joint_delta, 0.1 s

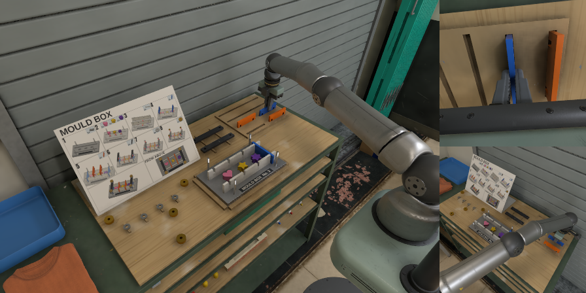R joints 14 79 -20 26 21 75 66, 748 -230 49, 3 0 -100, -100 -2 -3, 7. Torso joints 534. Camera -15 710 807, 59 -49 -64, -65 -76 0

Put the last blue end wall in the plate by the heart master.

R500500500500500500500493
